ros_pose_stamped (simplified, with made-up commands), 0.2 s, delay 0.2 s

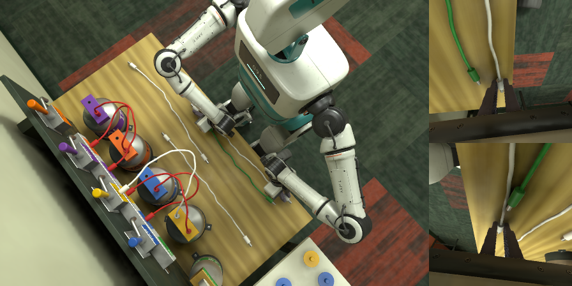R 302 -133 18, 12 -63 -77, 98 19 -1, 16. L 190 372 17, -9 43 -90, -98 -21 0, 15. Base. Camera 485 299 1354, -12 -20 -97, -85 53 0
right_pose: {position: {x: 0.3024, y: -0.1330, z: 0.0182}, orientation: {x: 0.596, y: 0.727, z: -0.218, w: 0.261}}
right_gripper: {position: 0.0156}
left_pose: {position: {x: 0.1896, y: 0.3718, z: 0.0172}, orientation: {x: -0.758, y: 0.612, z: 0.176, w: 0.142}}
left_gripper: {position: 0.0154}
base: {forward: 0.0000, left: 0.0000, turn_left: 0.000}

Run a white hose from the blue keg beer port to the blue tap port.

right_pose: {position: {x: 0.3057, y: -0.1182, z: 0.0693}, orientation: {x: 0.626, y: 0.715, z: -0.189, w: 0.248}}
right_gripper: {position: 0.0000}
left_pose: {position: {x: 0.2366, y: 0.3662, z: 0.0328}, orientation: {x: -0.728, y: 0.652, z: 0.164, w: 0.138}}
left_gripper: {position: 0.0000}
base: {forward: -0.0001, left: 0.0000, turn_left: 0.000}
